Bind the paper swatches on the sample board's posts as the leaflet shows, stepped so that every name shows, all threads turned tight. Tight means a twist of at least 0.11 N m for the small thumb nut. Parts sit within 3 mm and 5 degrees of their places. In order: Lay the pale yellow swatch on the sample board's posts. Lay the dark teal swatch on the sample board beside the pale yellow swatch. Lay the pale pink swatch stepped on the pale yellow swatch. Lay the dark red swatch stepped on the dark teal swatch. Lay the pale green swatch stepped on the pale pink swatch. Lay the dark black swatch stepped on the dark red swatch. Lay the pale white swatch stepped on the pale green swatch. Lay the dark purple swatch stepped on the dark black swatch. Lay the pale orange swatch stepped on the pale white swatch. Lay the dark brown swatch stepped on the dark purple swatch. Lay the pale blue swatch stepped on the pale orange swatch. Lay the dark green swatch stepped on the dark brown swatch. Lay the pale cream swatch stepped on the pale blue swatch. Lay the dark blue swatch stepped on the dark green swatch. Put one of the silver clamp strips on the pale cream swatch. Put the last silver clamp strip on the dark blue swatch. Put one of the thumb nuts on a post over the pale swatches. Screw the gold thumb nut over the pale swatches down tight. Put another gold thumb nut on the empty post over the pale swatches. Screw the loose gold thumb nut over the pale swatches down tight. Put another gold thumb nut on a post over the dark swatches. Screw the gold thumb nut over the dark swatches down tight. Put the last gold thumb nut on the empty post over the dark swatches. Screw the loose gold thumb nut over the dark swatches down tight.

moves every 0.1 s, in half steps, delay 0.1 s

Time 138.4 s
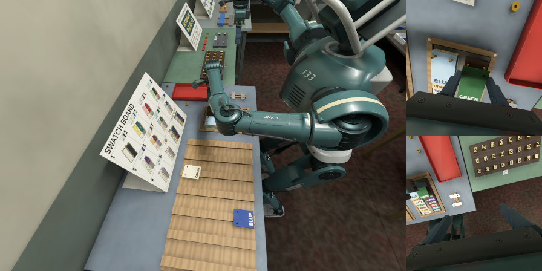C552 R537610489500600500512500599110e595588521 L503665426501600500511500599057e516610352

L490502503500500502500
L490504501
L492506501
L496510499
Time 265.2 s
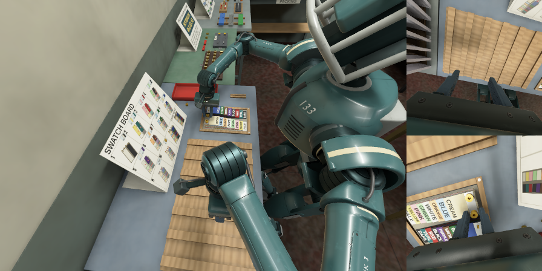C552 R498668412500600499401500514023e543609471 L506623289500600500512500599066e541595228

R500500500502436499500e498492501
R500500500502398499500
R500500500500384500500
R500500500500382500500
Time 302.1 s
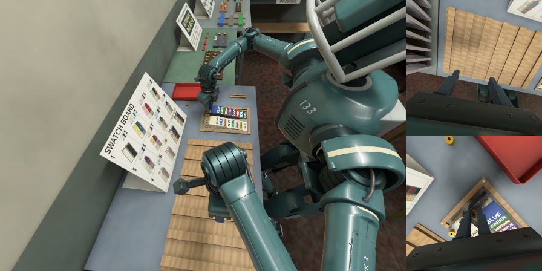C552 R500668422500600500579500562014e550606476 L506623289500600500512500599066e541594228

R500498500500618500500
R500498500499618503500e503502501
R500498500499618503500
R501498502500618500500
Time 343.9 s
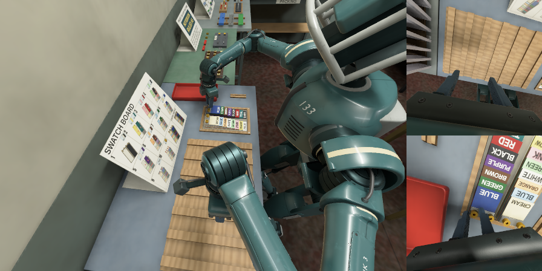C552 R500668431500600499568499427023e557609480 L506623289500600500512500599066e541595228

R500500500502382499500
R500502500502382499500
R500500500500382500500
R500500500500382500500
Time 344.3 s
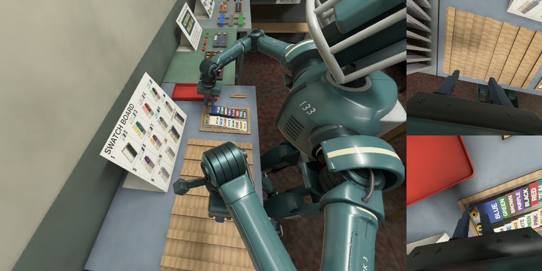C552 R500668431500600500600500497023e557609480 L506623289500600500512500599066e541595228

R500500500500382500500e501490502
R500500500500382500500
R500498500500382500500
R500500500502382499500
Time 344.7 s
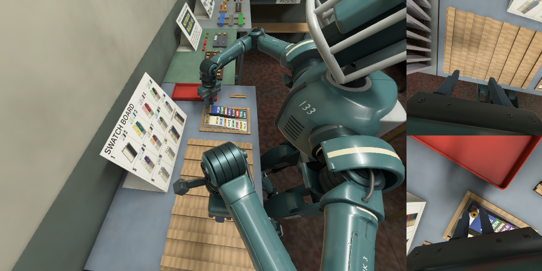C552 R501668431500600500564500577023e557607480 L506623289500600500512500599066e541595228

R498500501502382499500
R500500500500382500500
R500500500500390500486
R500500500502432499500
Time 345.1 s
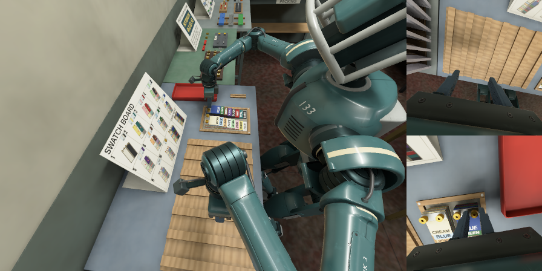C552 R501668432500600500483500598021e557607480 L506623289500600500512500599066e541595228

hold
R500500500500496500500
R500500500500508500500
R500500500500550500500e497496499
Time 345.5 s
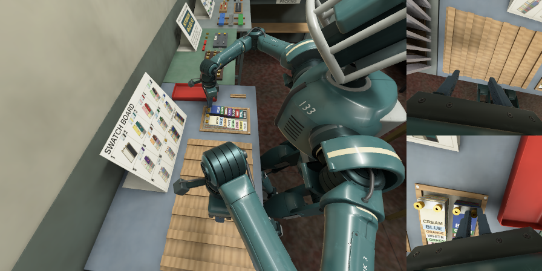C552 R501668432500600500475500597015e557607480 L506623289500600500512500599066e541595228

R500500500500594500504
R500500500498614501500
R500500500498618501500
R500500500500618500500
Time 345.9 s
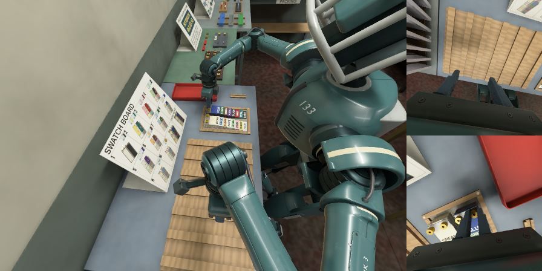C552 R500668432500600500552500586015e557608480 L506623289500600500512500599066e541595228

R500500500500618500500e497498499
R500500500500618500500
R500500500498618501500
R500500500499618503500
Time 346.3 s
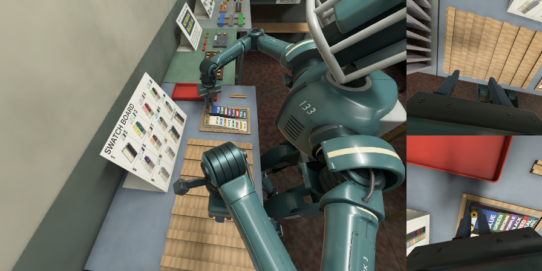C552 R500668432501600500599499513015e557608480 L506623289500600500512500599066e541595228

R500500500501618502500
R500500500500620500500e497498499
R500500500500618500500
R500500500500618500500
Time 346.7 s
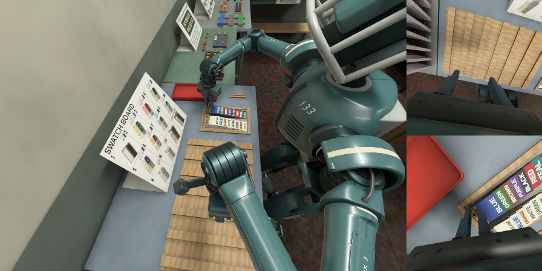C552 R500668432500600500563500423015e557609480 L506623289500600500512500599066e541595228

R500500500500618500500
R500498500498618501500
R500498500498618501500
R500498500500618500500
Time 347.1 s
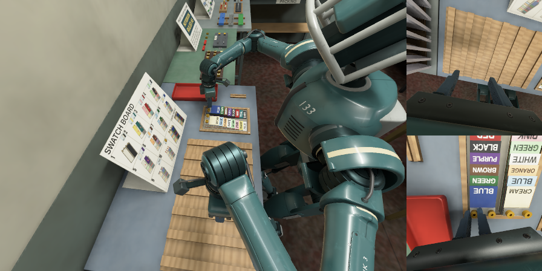C552 R500668432500600499490499401015e557610480 L506623289500600500512500599066e541595228

R500500500500618500500e497498499
R500498500500618500500
R500498500500618500500
R500498500500618500500
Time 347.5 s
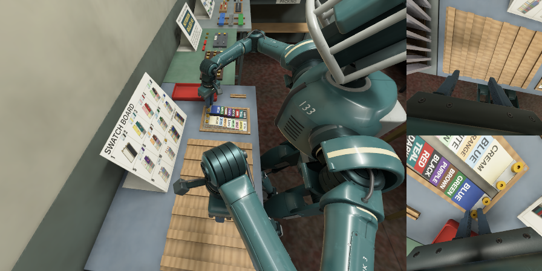C552 R500668432500600500410500456015e557611480 L506623289500600500512500599066e541595228

R500498500500618500500
R500498500500618500500
R500498500500610500500e500500500
R500498500500568500500
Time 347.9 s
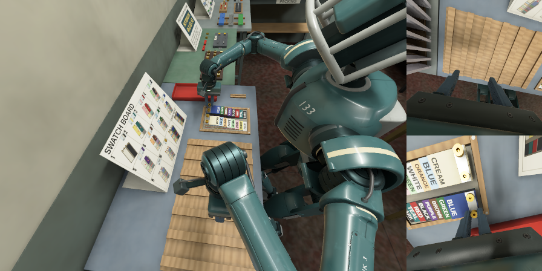C552 R500668432500600500405500530015e557612479 L506623289500600500512500599066e541595228

R500498500500524500500
hold
hold
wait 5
R500496500500500500510
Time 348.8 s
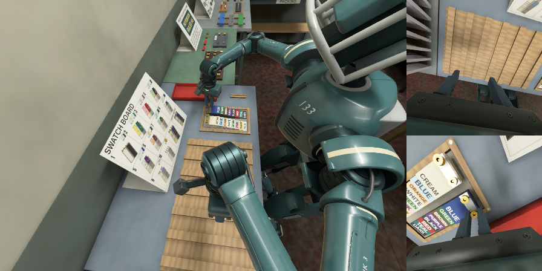C552 R500668432500600500408500540015e557612479 L506623289500600500512500599066e541595228

R500496500500500500508
hold
hold
R500502500500476500500
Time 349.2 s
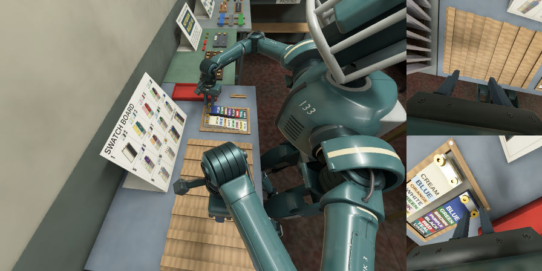C552 R500668432500600500407500538023e557611479 L506623289500600500512500599066e541595228

R500502500500430500500
R502500499500400500500
R500500500500392500500
R500500500500390500500
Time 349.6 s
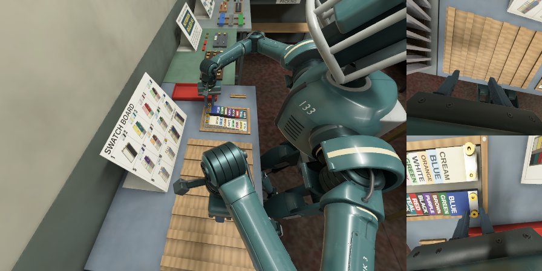C552 R500668432500600500403500475023e557611479 L506623289500600500512500599066e541595228

R500500500500390500500e498490501
R500500500500390500500
R500500500500392500500
R500500500500390500500
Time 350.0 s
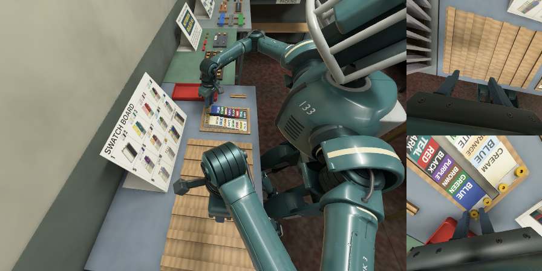C552 R501668432500600500453500412023e557610480 L506623289500600500512500599066e541595228

R500500500500390500500
R500500500500392500500
R500500500500390500500
R500500500500390500500e498490501
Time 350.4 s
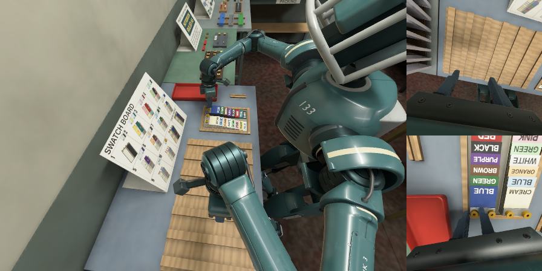C552 R501668432500600500535499406023e557610480 L506623289500600500512500599066e541595228

R500500500500392500500
R500498500501390502500
R500500500500390500500
R500500500500390500500
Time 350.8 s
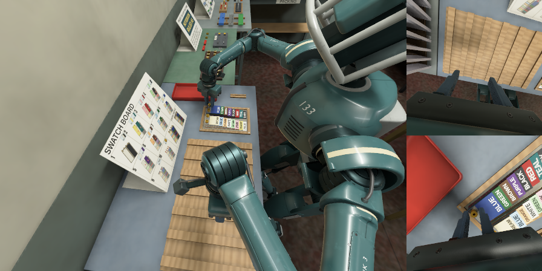C552 R501668432500600500596500472023e557609480 L506623289500600500512500599066e541595228

R500500500500390500500
R500500500502390499500
R500500500502392499500e498490501
R500500500500392500500
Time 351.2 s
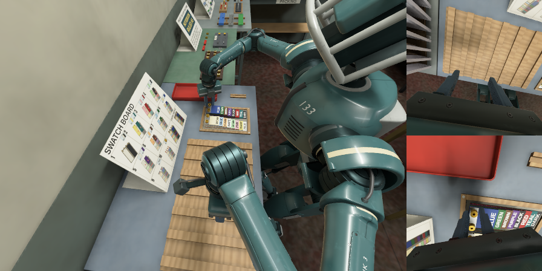C552 R501668431500600500590500544023e557608480 L506623289500600500512500599066e541595228

R500500500500390500500
R500500500500390500500
R500500500500390500500
R500500500502390499500
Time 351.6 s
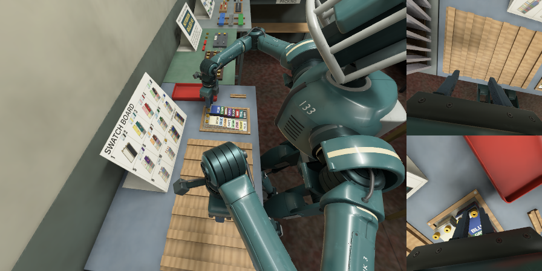C552 R501668432500600500528500596023e557607480 L506623289500600500512500599066e541595228

R500500500502390499500
R500500500500416500500
R500500500500460500500
hold
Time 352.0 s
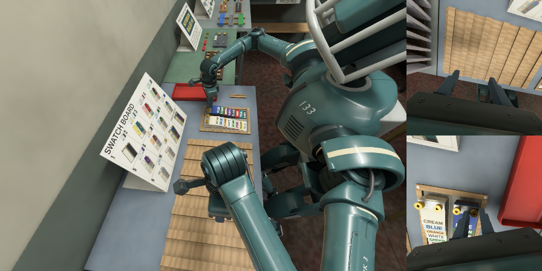C552 R501668432500600500469500595023e557607480 L506623289500600500512500599066e541595228

hold
R500500500500500500477
hold
hold
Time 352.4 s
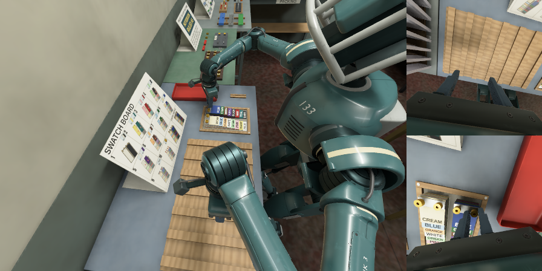C552 R501668432500600500468500595015e557607480 L506623289500600500512500599066e541595228

hold
R500500500500526500500
R500500500500570500500e497498499
R500500500500600500500
